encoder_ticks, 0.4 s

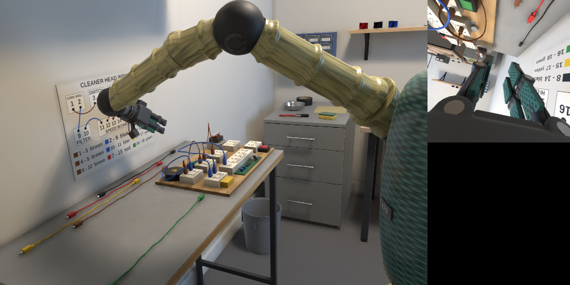R joints 126 -14 -33 76 -23 -72 -70, 810 -496 179, -37 -76 -54, 90 -43 -1, 30. Torso joints 475. Camera 500 701 499, 9 -95 -31, -100 -7 -6
3477,1892,1673,2909,1788,1225,1255,30,475

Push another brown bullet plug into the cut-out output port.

3374,1898,1711,2888,1650,1177,1394,30,476
